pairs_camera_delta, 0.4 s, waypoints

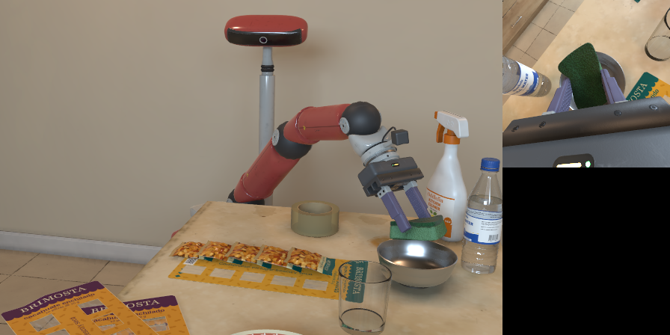R 294 98 999, 36 85 -40, -85 12 -51, 47. Camera 463, 1 -97 -26

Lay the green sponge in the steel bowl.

position x=+2 y=+29 z=+7 rotation rx=+0.3 ry=-0.2 rz=+0.0 grip=-2
